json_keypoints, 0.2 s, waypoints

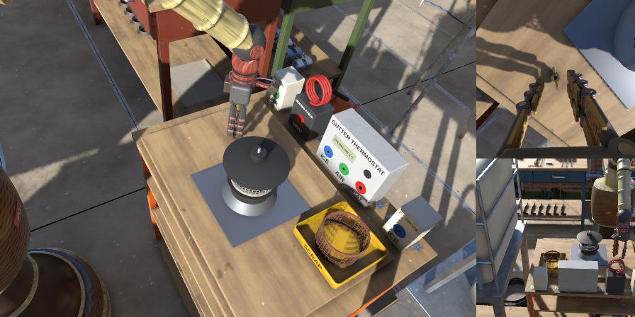R 769 190 832, 0 0 -100, -41 -91 0, 42. Camera 527 -495 1580, 22 59 -78, 97 -24 10
{"arm": {"points": [769.0, 189.5, 951.6, 782.0, 217.8, 831.6, 756.4, 161.5, 831.5]}}

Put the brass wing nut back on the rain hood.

{"arm": {"points": [769.0, 190.2, 932.9, 782.9, 217.7, 812.9, 755.2, 162.5, 812.9]}}
